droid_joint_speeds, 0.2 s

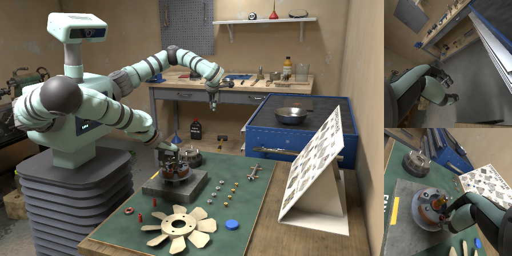R joints 111 55 -108 124 -138 43 -120, 432 -38 109, 0 0 -100, 71 70 0, 10, tips 12 24 104, 12 56 106, 6 37 56. L joints 107 85 -102 103 146 -142 -153, 433 433 193, 0 0 -100, 47 -88 0, 24, tips 12 -21 105, 20 -57 105, 6 -57 105. Torso joints 245. Base. Camera 885 -912 583, -37 87 -32, 93 37 -4

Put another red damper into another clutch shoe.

[0.00, 0.00, 0.00, 0.00, 0.00, 0.00, 0.00, 0.87, 0.000, 0.000, 0.000, 0.000, 0.000, 0.000, 0.000, -0.001, 0.017, 0.00, 0.00, 0.00, 0.00, 0.00, 0.00, 0.00, 0.71, 0.000, 0.000, 0.000, 0.000, 0.000, 0.000, 0.000, 0.000, 0.000, 0.000, 0.000, 0.000, 0.00]
